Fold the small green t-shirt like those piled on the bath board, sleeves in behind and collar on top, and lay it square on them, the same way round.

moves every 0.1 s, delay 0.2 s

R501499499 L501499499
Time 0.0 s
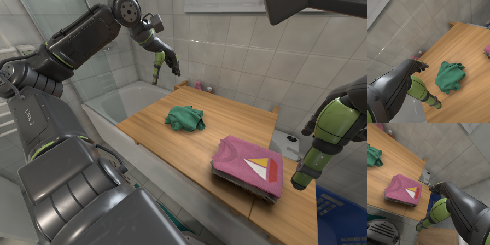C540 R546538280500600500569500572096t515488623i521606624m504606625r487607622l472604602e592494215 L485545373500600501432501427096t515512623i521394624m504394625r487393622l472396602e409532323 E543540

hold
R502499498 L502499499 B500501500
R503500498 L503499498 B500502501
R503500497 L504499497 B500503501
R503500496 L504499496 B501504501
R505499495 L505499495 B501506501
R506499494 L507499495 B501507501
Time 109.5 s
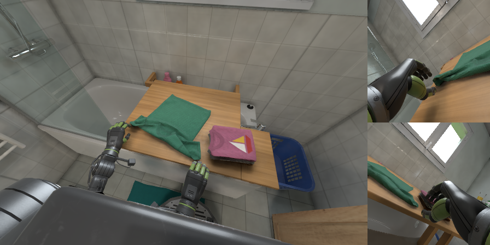C551 R513637298528564572524423559032t515523625i521570625m504570625r487570622l472572609e568629227 L427637347502564577498577436032t515477625i521430625m504430625r488429622l473428609e421619221 E512552

hold
hold
hold
hold
hold
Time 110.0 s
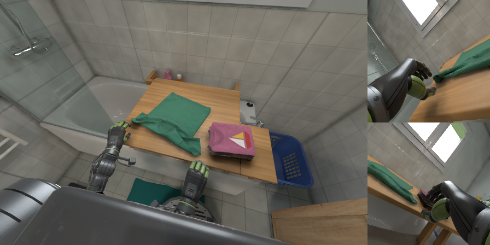C552 R513638297528565571525424560032t515523625i521570625m504570625r487570622l472572609e568629224 L427638346502564576498576436032t515477625i521430625m504430625r488429622l473428609e421619219 E512552

hold
hold
hold
R499497507499499501500 L503495503498501500500
R497494513497498501500i500501500m500501500r500501500l500501500 L505490504496501500500t500501500i500499500m500499500r500499500l500499500
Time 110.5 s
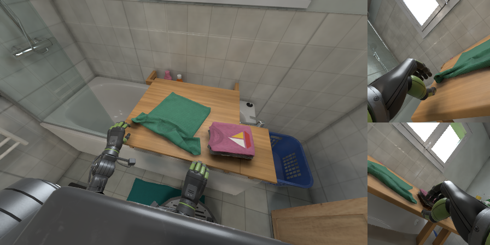C552 R513637297528564571525423559032t515523625i521570625m504570625r487570622l472572609e568629226 L427638347502564577498577436032t515477625i521430625m504430625r488429622l473428609e421619220 E512552

R495490520495497501500 L508484506493502501500
R494488527493495502500t500499500r500502500 L510480508490502501500i500499500l500498500
R492486533492494502500m500501500l500501500 L512477511488503501500t500501500i500499500
R491485535491494502500t500498500i500501500m500502500l500502500e493498525 L514477512487504501500t500501500i500498500m500499500r500499500
R491487534491493503500e493497527 L515480512486504501500i500499500l500499500
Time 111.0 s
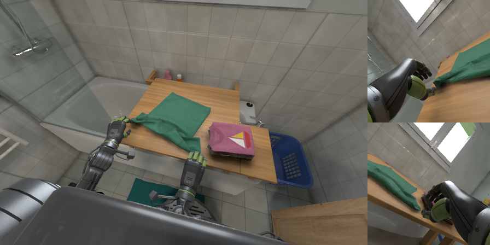C552 R510633306522571567522429567033t515523625i521571625m504571626r487572622l472573609e566629230 L430631349504573569496569427033t515477625i521429625m504429625r488429622l473426609e409615225 E512552

R492490532491493503500m500501500l500501500 L515485512485504501500t500501500
R493494530490495503500 L514491512486503501500
R493496529488497504500 L514495512487503501500
R493498528487497505500 L514498512487502500500
R493499526487498506500e485493524 L514498512488502499500
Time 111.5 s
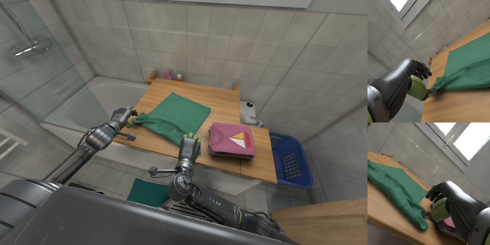C552 R504629324511584553518446582036t515522625i521572625m504573626r487572622l472575609e560627245 L438624355506589545489546412035t515478624i521428625m504428625r488428622l473425609e388601251 E512552

R493499525487499505500e488490530 L514499512488502499500
R494499525486499505500e492487534 L514500513488502500500
R494499524486498505500e495485535 L514501513488502500500
R494499522487499506500e497483533 L514502512488502499500
R495499520487499506500e497482532 L514504512488502499500
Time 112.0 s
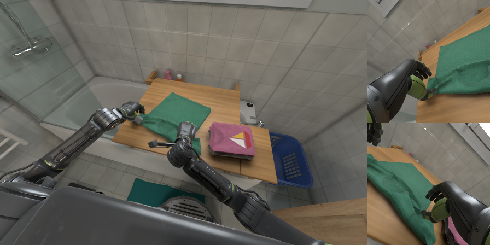C552 R499629337501595530518471594036t515522625i521572625m504573626r487572622l472575609e555621260 L445625361508597524487525404035t515478624i521428625m504428625r488428622l473425609e389598269 E512552

R495499518487499505500e498481529 L513505512488502500500
R496500515488498505500e499482526 L512506511489502500500
R496500513490499504500e501483522 L511506509491502499500
R497500509492499503500e501487517 L509506506494501499500
R498499505494499502500e501490512 L506503504496501500500
